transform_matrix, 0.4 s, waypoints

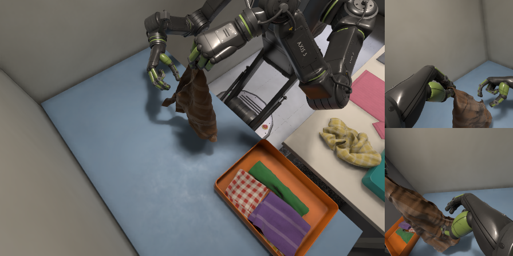R 588 -50 246, -11 87 -47, 99 13 1, 37, tips 15 21 124, 24 73 125, 7 73 125, -10 41 66, -21 39 59. L 584 55 419, 22 -30 -93, -95 14 -27, 0, tips 16 -41 125, 25 -50 126, 7 -48 125, -10 -43 56, -22 -42 51. Base. Camera 874 347 830, -34 -32 -88, -76 65 5
right matrix: -0.070 0.991 -0.115 0.588 0.469 0.134 0.873 -0.050 0.880 0.008 -0.474 0.246; gripper: 0.037; thumb: 0.015 0.021 0.124; index: 0.024 0.073 0.125; middle: 0.007 0.073 0.125; ring: -0.010 0.041 0.066; little: -0.021 0.039 0.059
left matrix: -0.210 -0.953 0.219 0.584 -0.945 0.140 -0.295 0.055 0.251 -0.269 -0.930 0.419; gripper: 0.000; thumb: 0.016 -0.041 0.125; index: 0.025 -0.050 0.126; middle: 0.007 -0.048 0.125; ring: -0.010 -0.043 0.056; little: -0.022 -0.042 0.051
base: 0.000 0.000 0.000

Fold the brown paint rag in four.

right matrix: -0.070 0.991 -0.115 0.588 0.469 0.134 0.873 -0.054 0.880 0.008 -0.474 0.246
left thumb: 0.018 -0.069 0.112; index: 0.020 -0.037 0.120; middle: 0.004 -0.035 0.118; little: -0.021 -0.042 0.051
